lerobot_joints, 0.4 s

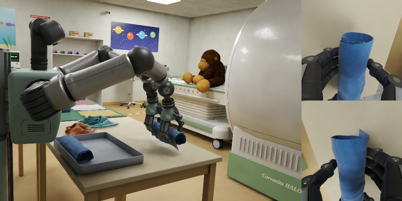R joints 117 12 -116 82 -65 17 -31, 648 -42 888, 25 6 -97, -94 -21 -26, 50, tips 0 -38 145, 23 30 147, 0 30 147, -23 30 146. L joints 123 15 -121 91 -67 16 -4, 622 97 886, 24 6 -97, 95 21 25, 50, tips 0 38 145, 23 -25 146, 0 -31 147, -23 -31 147. Torso joints 571. Base. Camera 109 -1158 1233, 34 93 -15, 94 -34 5
{"right_j1.pos": 117.4, "right_j2.pos": 11.9, "right_j3.pos": -115.8, "right_j4.pos": 81.7, "right_j5.pos": -65.3, "right_j6.pos": 16.6, "right_j7.pos": -31.0, "right_grip.pos": 40, "right_thumb_x.pos": 0.0, "right_thumb_y.pos": -38.0, "right_thumb_z.pos": 144.9, "right_index_x.pos": 23.0, "right_index_y.pos": 30.4, "right_index_z.pos": 146.5, "right_middle_x.pos": 0.0, "right_middle_y.pos": 29.9, "right_middle_z.pos": 146.5, "right_ring_x.pos": -23.0, "right_ring_y.pos": 29.7, "right_ring_z.pos": 146.5, "left_j1.pos": 122.6, "left_j2.pos": 14.7, "left_j3.pos": -121.4, "left_j4.pos": 90.6, "left_j5.pos": -66.5, "left_j6.pos": 16.4, "left_j7.pos": -3.9, "left_grip.pos": 40, "left_thumb_x.pos": 0.0, "left_thumb_y.pos": 37.5, "left_thumb_z.pos": 144.9, "left_index_x.pos": 23.0, "left_index_y.pos": -25.1, "left_index_z.pos": 146.0, "left_middle_x.pos": 0.0, "left_middle_y.pos": -30.7, "left_middle_z.pos": 146.8, "left_ring_x.pos": -23.0, "left_ring_y.pos": -31.2, "left_ring_z.pos": 146.8, "t1.pos": 571.0, "forward.pos": 0.0, "left.pos": 0.0, "turn_left.pos": 0.0}

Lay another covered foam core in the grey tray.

{"right_j1.pos": 120.4, "right_j2.pos": 11.7, "right_j3.pos": -113.1, "right_j4.pos": 85.3, "right_j5.pos": -69.9, "right_j6.pos": 20.6, "right_j7.pos": -28.3, "right_grip.pos": 28, "right_thumb_x.pos": 0.0, "right_thumb_y.pos": -29.4, "right_thumb_z.pos": 143.5, "right_index_x.pos": 23.0, "right_index_y.pos": 25.1, "right_index_z.pos": 145.7, "right_middle_x.pos": 0.0, "right_middle_y.pos": 24.3, "right_middle_z.pos": 145.6, "right_ring_x.pos": -23.0, "right_ring_y.pos": 25.5, "right_ring_z.pos": 145.5, "left_j1.pos": 126.7, "left_j2.pos": 18.1, "left_j3.pos": -119.9, "left_j4.pos": 96.7, "left_j5.pos": -68.7, "left_j6.pos": 20.9, "left_j7.pos": -2.2, "left_grip.pos": 28, "left_thumb_x.pos": 0.0, "left_thumb_y.pos": 29.2, "left_thumb_z.pos": 143.5, "left_index_x.pos": 23.0, "left_index_y.pos": -24.7, "left_index_z.pos": 145.9, "left_middle_x.pos": 0.0, "left_middle_y.pos": -24.2, "left_middle_z.pos": 145.6, "left_ring_x.pos": -23.0, "left_ring_y.pos": -24.4, "left_ring_z.pos": 145.7, "t1.pos": 571.7, "forward.pos": 0.1, "left.pos": 0.0, "turn_left.pos": 0.0}
